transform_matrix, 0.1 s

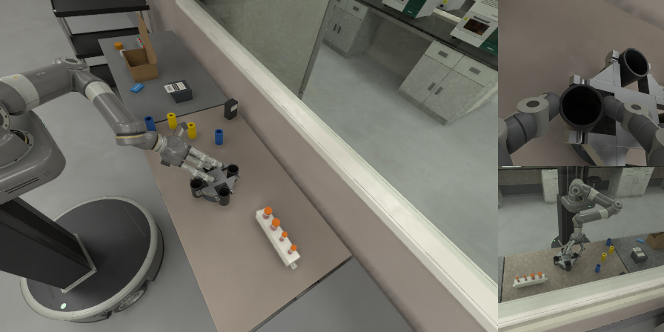R 530 -246 93, 66 -41 -63, -19 -90 39, 39, tips 0 -32 175, 30 95 176, 0 30 178, -30 94 177. Camera 226 -703 788, 48 38 -79, 72 -69 11
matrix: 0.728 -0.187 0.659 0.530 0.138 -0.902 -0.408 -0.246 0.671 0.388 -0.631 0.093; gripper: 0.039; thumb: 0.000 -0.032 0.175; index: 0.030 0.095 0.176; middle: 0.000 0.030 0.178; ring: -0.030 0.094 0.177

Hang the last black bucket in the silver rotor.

matrix: 0.729 -0.187 0.658 0.530 0.138 -0.902 -0.409 -0.246 0.670 0.389 -0.632 0.092; gripper: 0.024; thumb: 0.000 -0.028 0.174; middle: 0.000 0.024 0.176
